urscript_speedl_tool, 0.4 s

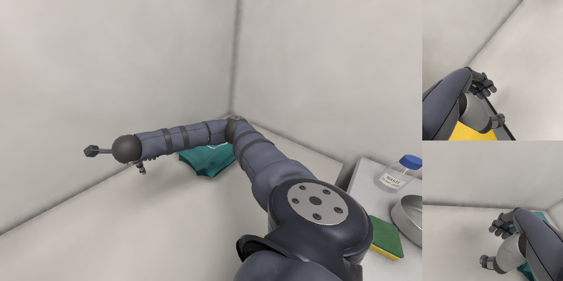R -251 434 407, -11 99 9, -11 -10 99, 46, tips 15 16 125, 21 77 125, 4 78 125, -13 78 122, -28 80 110. L -491 420 -143, 0 100 0, 46 0 -89, 43, tips 15 -18 124, 21 -75 125, 4 -76 125, -12 -76 122, -28 -78 110. Base. Head -48 38. Camera 1403, 0 62 79, 100 0 0

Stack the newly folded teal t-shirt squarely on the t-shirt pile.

speedl(in_tool([-0.166, 0.120, -0.033, 0.01, -0.08, 0.37]), a=5) # right
rq_move(132) # right
set_thumb([0.000, 0.000, 0.000]) # right
set_index([0.000, 0.000, 0.000]) # right
set_middle([0.000, 0.000, 0.000]) # right
set_ring([0.000, 0.000, 0.000]) # right
set_little([0.000, 0.000, 0.000]) # right
speedl(in_tool([0.000, 0.000, 0.000, 0.00, 0.00, 0.00]), a=5) # left
rq_move(141) # left
set_thumb([0.000, 0.000, 0.000]) # left
set_index([0.000, 0.000, 0.000]) # left
set_middle([0.000, 0.000, 0.000]) # left
set_ring([0.000, 0.000, 0.000]) # left
set_little([0.000, 0.000, 0.000]) # left
set_base([0.000, 0.000, 0.000])
set_head([0.00, 0.00])
